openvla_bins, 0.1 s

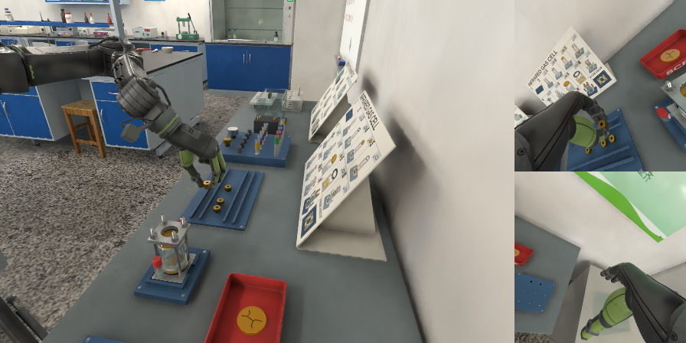R -298 15 56, -2 88 48, 90 22 -38, 96, tips 15 -12 123, 21 106 124, 4 106 125, -13 107 122, -28 104 102. L -116 24 671, 8 83 55, -99 2 11, 11, tips 16 -35 124, 23 -60 125, 7 -61 125, -10 -41 57, -22 -41 52. Base. Camera 467, 1 -88 -48

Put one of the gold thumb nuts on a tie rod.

128 128 128 128 128 128 255 128 128 128 128 128 128 128 128 128 128 128 128 128 128 128 123 124 112 128 93 109 0 128 128 128 128 128 128 128 128 128 127 128 128 128 127 127 128 128 128
